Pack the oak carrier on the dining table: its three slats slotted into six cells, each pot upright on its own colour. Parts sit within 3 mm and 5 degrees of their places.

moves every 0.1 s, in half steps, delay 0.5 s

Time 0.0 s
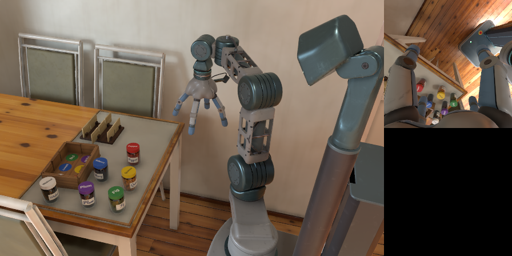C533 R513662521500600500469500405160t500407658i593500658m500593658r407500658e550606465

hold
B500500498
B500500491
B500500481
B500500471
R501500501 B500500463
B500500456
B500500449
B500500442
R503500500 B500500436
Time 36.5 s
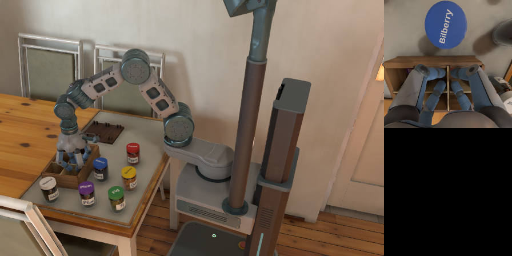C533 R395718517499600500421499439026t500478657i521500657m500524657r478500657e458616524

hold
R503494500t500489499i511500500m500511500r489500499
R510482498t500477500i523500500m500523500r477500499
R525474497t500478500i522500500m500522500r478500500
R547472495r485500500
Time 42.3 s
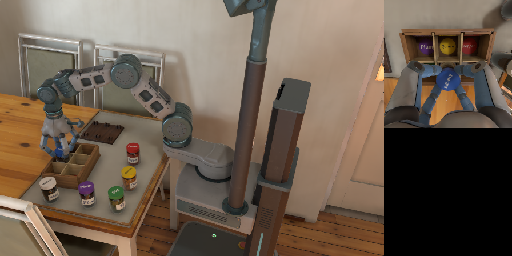C533 R380710527500600500421500439046t500468656i533500656m500533657r467500656e449623527

Rt500499500i501500500m500501500r499500500
Rt500497500i503500500m500503500r497500500
Rt500496500i505500500m500505500r495500500
Rt500489500i510500500m500511500r489500500
R501500499t500490501m500509500
Rt500494501
R500498500i503500501
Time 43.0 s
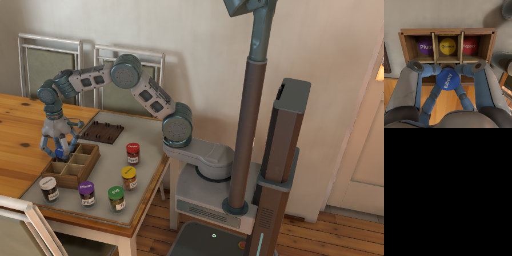C533 R380710527500600500421500439050t500466656i535500657m500535657r465500657e449623527

R501484501
R501470499
R500458480
R500456459r500500501
R501468432
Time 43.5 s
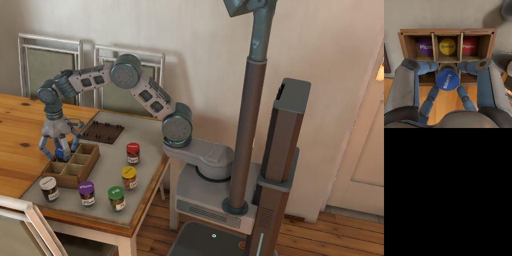C533 R380710527500600500421500439071t500455657i545500657m500545657r455500657e449623527

R499482414
R501494404
R501500404
R502506408
R501512412
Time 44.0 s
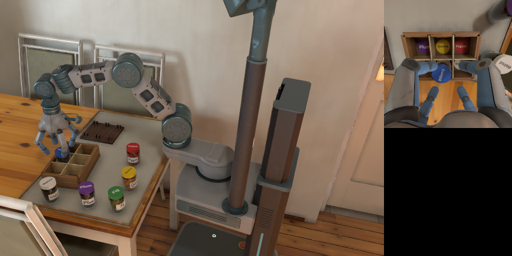C533 R380701521500600500421500439072t500455657i546500658m500546657r454500657e450621525

R501516424
R501516441
R501518462
R501518479
R501510490
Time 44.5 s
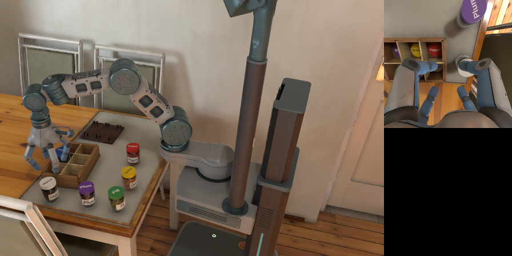C533 R380701496500600500421500439072t500455657i546500658m500546657r454500658e449621512

hold
hold
hold
hold
hold
